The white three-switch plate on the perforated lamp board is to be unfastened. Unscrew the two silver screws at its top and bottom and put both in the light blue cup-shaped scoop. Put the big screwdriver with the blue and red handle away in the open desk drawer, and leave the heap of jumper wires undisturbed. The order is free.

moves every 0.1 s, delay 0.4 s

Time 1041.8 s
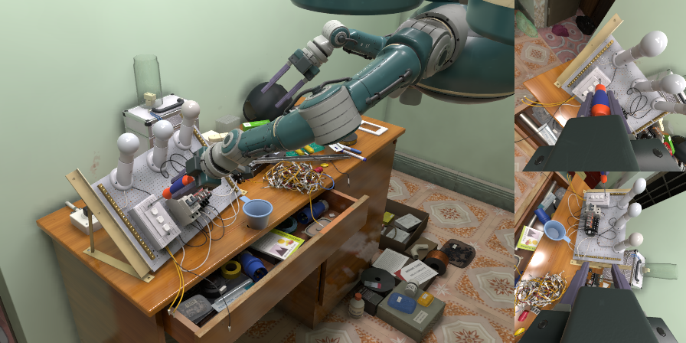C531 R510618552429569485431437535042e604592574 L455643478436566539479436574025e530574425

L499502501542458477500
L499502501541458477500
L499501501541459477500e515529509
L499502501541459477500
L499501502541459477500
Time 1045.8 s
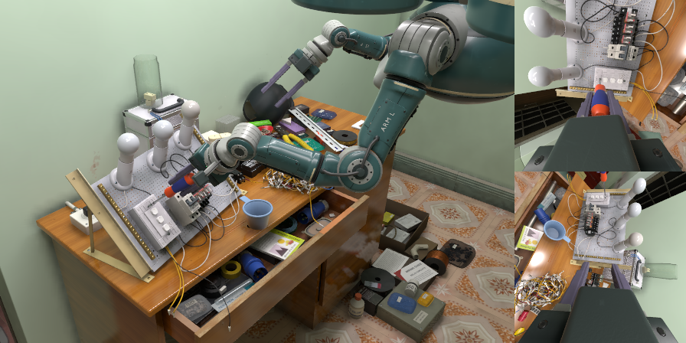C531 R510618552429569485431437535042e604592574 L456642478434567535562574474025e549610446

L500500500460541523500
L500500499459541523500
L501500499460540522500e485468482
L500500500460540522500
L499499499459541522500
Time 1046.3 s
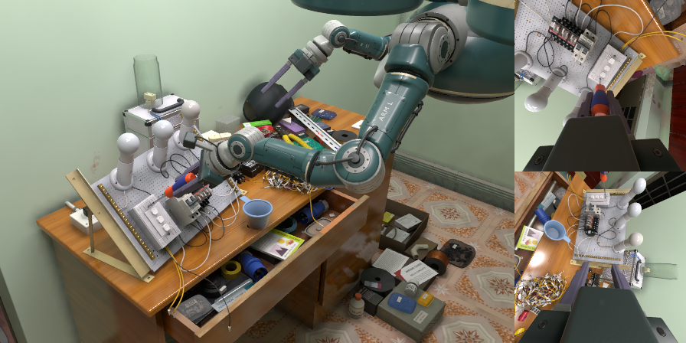C531 R510618552429569485431437535042e604592574 L456642478433565536488538408025e546601432

L500500499459541523500
L500499499459541523500
L500500500460541522500
L499499500460541522500
L499499499460540522500
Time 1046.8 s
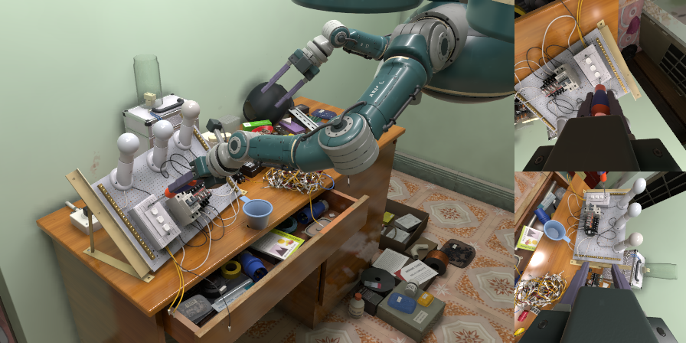C531 R510618552429569486431437535042e604592574 L456642477433564538428458444025e539586424

L500499499459541523500
L500499500459541523500
L500500500460540523500
L500500501460540522500
L500499500459541523500
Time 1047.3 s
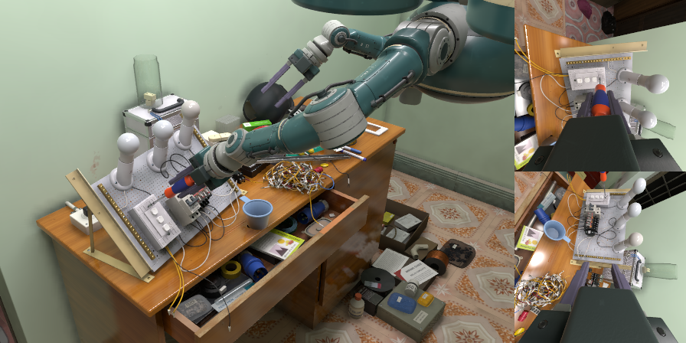C531 R510618552429569486431437535042e604592574 L456642477435565539449424541025e532574424

L499499500459541523500
L500500501459540523500
L500499501459540523500
L500499501462538521500
L499501500475525513500
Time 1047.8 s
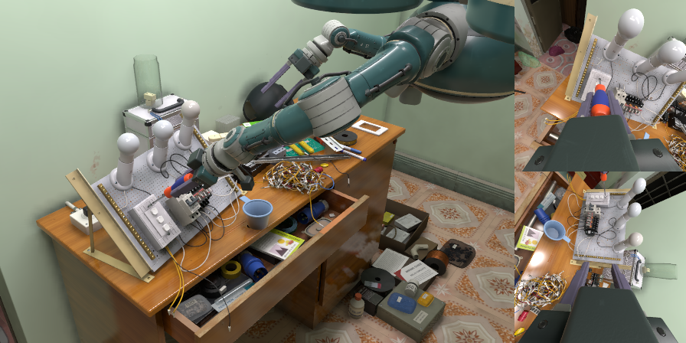C531 R510618552429569486431437535042e604592574 L456642477436566539528473592025e530570425

L498502501490510505500
hold
hold
hold
L499501501
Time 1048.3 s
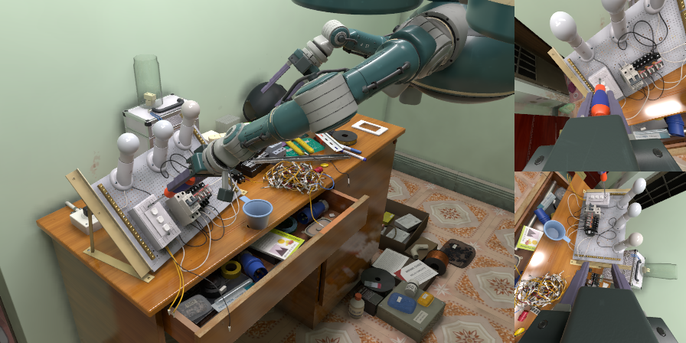C531 R510618552429569486431437535042e604592574 L456642478436568537573537558025e528569426

L498502501
L498502501
L498502501
hold
hold
L499501501516484491500
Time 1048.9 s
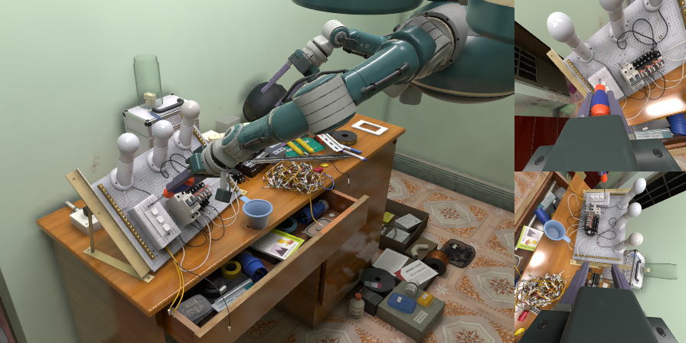C531 R510618552429569486431437535042e604592574 L455642478436568537573537558025e528570426

L499501500532468482500
L499501500540460478500
L499501500541458477500
L499501501541458477500
L499501500541458477500
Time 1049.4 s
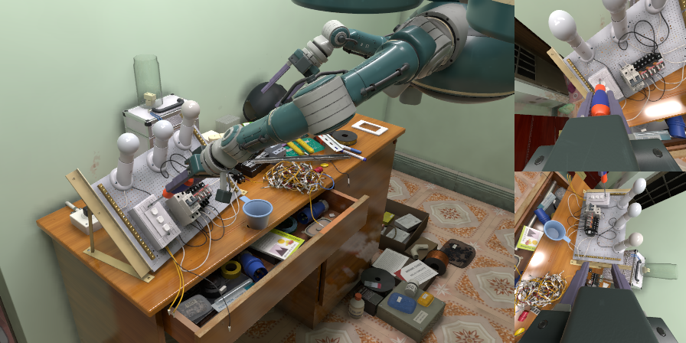C531 R510618552429569485431437535042e604592574 L455643478436567538570529566025e528570427

L499502501542459477500
L499502500541459477500
L499501501542458477500
L500502501541458477500e508514498
L499502501541459477500
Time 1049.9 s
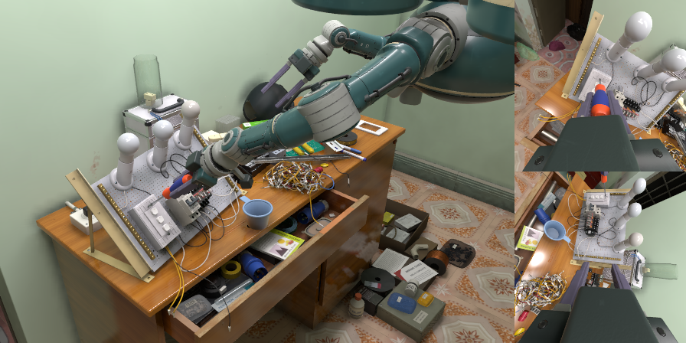C531 R510618552429569485431437535042e604592574 L455643478436566539503452588025e530573425

L499501501542459477500
L499502501542458477500
L500502501541458477500
L499501501541459477500
L499501501542458477500
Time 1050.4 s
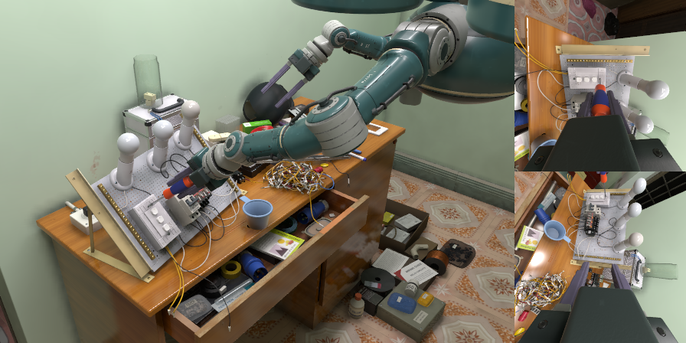C531 R510618552429569485431437535042e604592574 L455643478435565539435426513025e533579424

L499501502541458477500
L500501502541459477500
L499501502541459477500
L499501501542459477500
L499501502541459477500
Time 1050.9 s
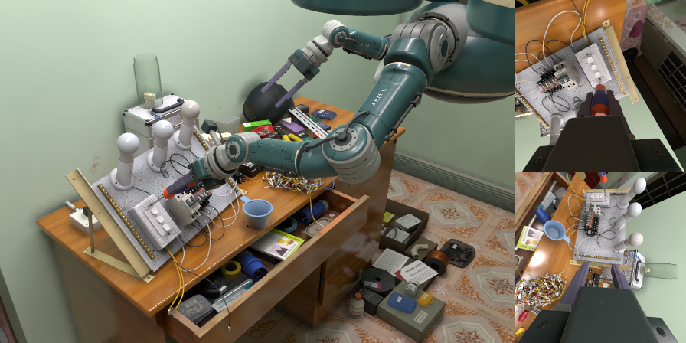C531 R510618552429569485431437535042e604592574 L455643478433564537439481423025e542593427

L499501502541459477500
L499501502541459477500
L499501501541459477500
L499500501541459477500
L498500501541459477500
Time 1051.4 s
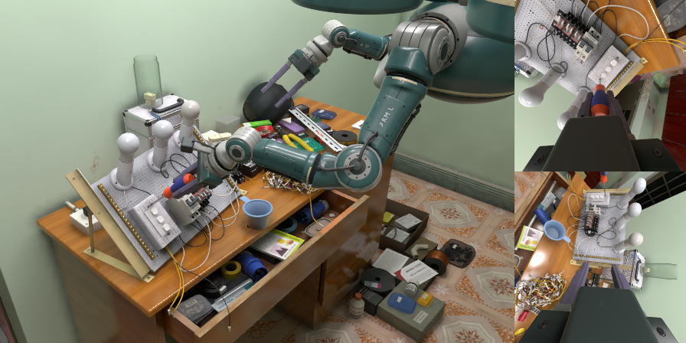C531 R510618552429569486431437535042e604592574 L455643478434566536513557419025e548607439

L498500501541459477500
L498501501541460478500
L499501501542459477500e497500517
L498501500541459477500e497499507
L498501500542459477500
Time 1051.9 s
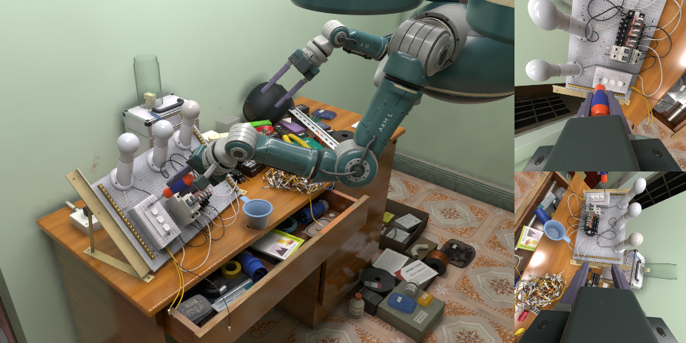C531 R510618552429569486431437535042e604592574 L455643478435567536573568505025e549612455

L498501500539462479500
L499501501524475486500
L498501501509490494500
L499501501502498499500
hold
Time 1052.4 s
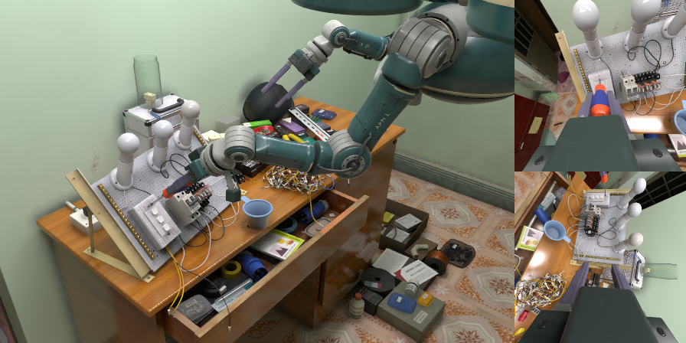C531 R510618552429569485431437535042e604592574 L455643478436567538553502584025e547612465

hold
L501498499
L504497498497503502500
L504496498483517509500
L502498499468532518500
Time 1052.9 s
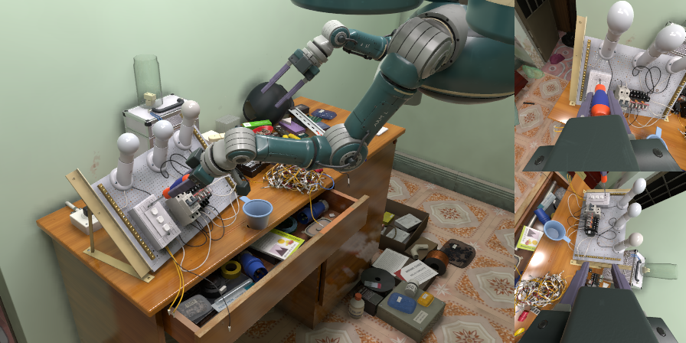C531 R510618552429569485431437535042e604592574 L455643478436566539532477592025e546612469

L499498500461540522500
L500500500460541523500
L500500500460541523500
L500500500460540523500
L500499501460541523500
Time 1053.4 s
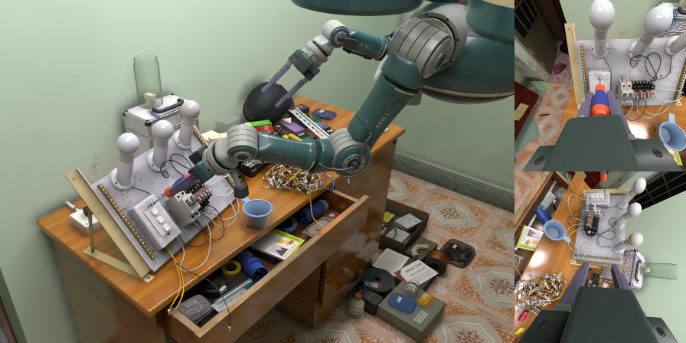C531 R510618552429569485431437535042e604592574 L456642477436567538553503584025e548613465

L501499501460541523500
L501500500460541523500
L500500500460541523500
L500500500459541523500
L500500500459540523500
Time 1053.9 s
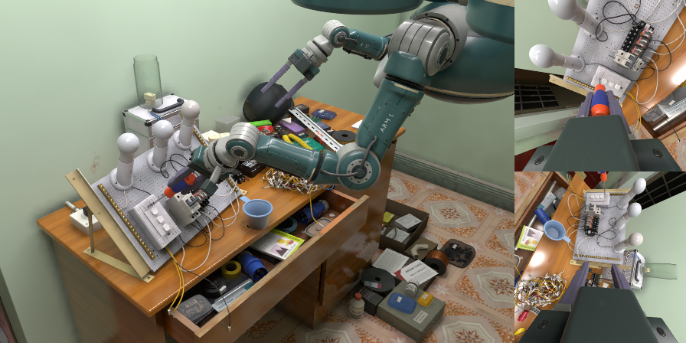C531 R510618552429569485431437535042e604592574 L456642478435567536573568504025e549611448

L501500500460541523500
L500500499460541522500
L500500499460541522500e486469478
L500500499460540523500
L500500499460540523500
